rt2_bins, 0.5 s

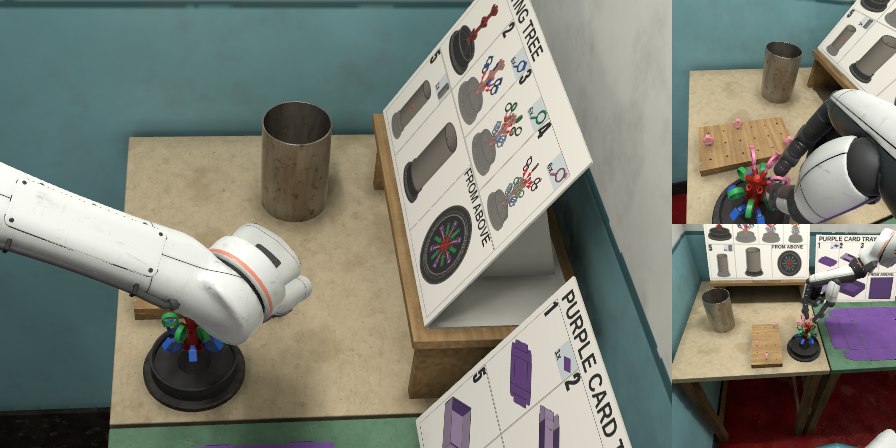R 568 -107 144, -16 38 -91, 91 42 2, 1, tips 21 50 177, 23 83 178, 9 62 105, -14 58 93, -30 55 84. Base. Camera 134 -906 1157, 44 57 -69, 83 -56 6

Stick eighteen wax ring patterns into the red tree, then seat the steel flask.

0 136 113 134 128 128 128 254 128 128 128 128 128 128 128 128 128 128 128 128 128 128 128 128 128 128
